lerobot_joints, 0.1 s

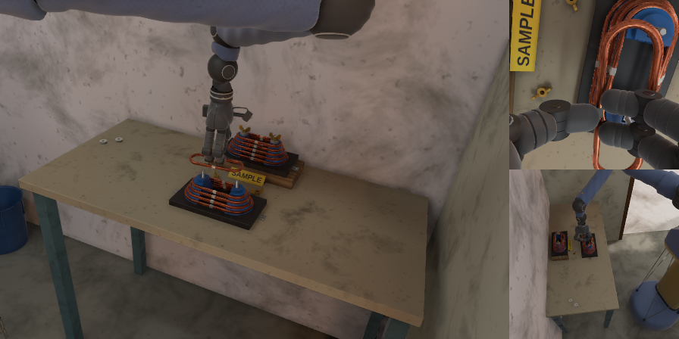R joints 85 77 -105 109 -71 -8 -49, 584 -581 127, 2 0 -100, -98 18 -2, 0, tips 0 -7 158, 15 15 160, -15 15 160. Torso joints 845. Base. Camera -435 -689 702, 86 0 -51, 5 -99 9
{"j1.pos": 85.1, "j2.pos": 77.4, "j3.pos": -105.0, "j4.pos": 109.3, "j5.pos": -71.0, "j6.pos": -8.4, "j7.pos": -49.1, "grip.pos": 0, "thumb_x.pos": 0.0, "thumb_y.pos": -7.0, "thumb_z.pos": 158.3, "index_x.pos": 15.2, "index_y.pos": 14.6, "index_z.pos": 159.7, "middle_x.pos": -15.2, "middle_y.pos": 14.7, "middle_z.pos": 159.5, "t1.pos": 844.7, "forward.pos": 0.0, "left.pos": 0.0, "turn_left.pos": 0.0}

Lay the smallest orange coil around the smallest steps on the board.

{"j1.pos": 83.0, "j2.pos": 80.0, "j3.pos": -105.1, "j4.pos": 110.2, "j5.pos": -69.3, "j6.pos": -9.1, "j7.pos": -43.1, "grip.pos": 0, "thumb_x.pos": 0.0, "thumb_y.pos": 7.9, "thumb_z.pos": 147.2, "index_x.pos": 15.2, "index_y.pos": 0.9, "index_z.pos": 152.4, "middle_x.pos": -15.2, "middle_y.pos": 2.1, "middle_z.pos": 152.9, "t1.pos": 844.7, "forward.pos": 0.0, "left.pos": 0.0, "turn_left.pos": 0.0}
